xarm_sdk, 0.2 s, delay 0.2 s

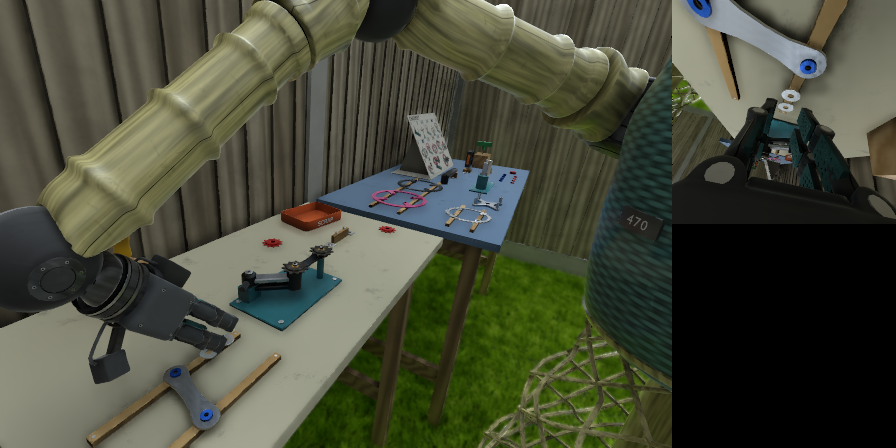R 764 30 51, -35 -57 -74, 85 -52 0, 30. Camera 609 415 369, -2 -93 -38, -100 0 6
arm.set_servo_cartesian([764.4, 29.9, 51.3, -179.7, 42.4, 58.7])
arm.set_gripper_position(227)

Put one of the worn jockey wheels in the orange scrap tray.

arm.set_servo_cartesian([736.8, -11.2, 110.3, -180.1, 30.9, 58.6])
arm.set_gripper_position(449)
